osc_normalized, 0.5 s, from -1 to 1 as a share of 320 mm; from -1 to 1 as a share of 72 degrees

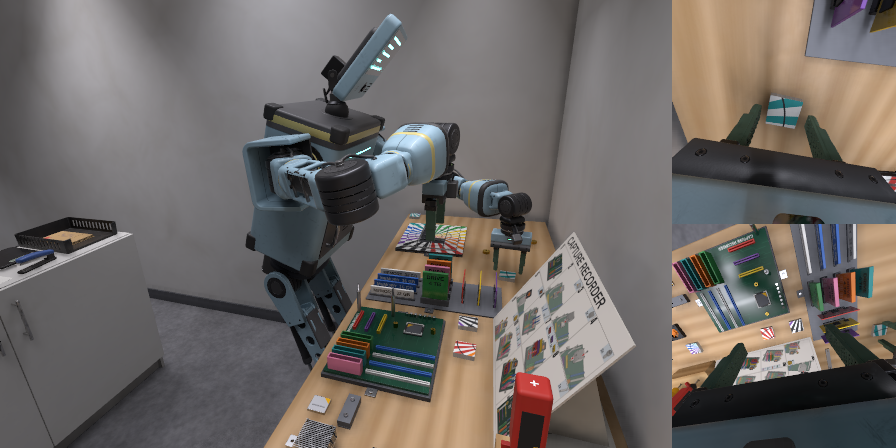R 396 -182 278, -1 0 -100, 0 100 0, 110. L 569 145 37, 0 0 -100, -100 7 0, 62. Base. Camera 547 -1048 602, -41 85 -34, 91 41 -6

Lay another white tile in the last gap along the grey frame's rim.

[0.000, 0.000, 0.000, 0.000, 0.000, 0.000, -1.00, 0.001, 0.000, -0.049, 0.000, 0.000, 0.000, -0.12, 0.000, 0.000, 0.000]
